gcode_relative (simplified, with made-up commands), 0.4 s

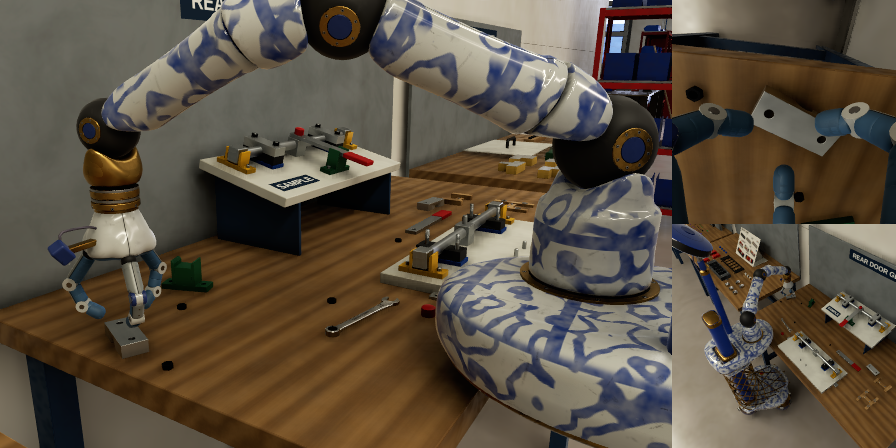R 593 272 48, 1 0 -100, 91 -41 1, 52, tips 0 -34 135, 30 17 135, -30 17 135. Base. Camera -27 742 376, 50 -82 -26, -85 -52 0

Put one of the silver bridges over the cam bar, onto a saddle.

G91 G1 X-7.6 Y1.6 Z-25.4 A0.0 B0.0 C0.0 S52.5
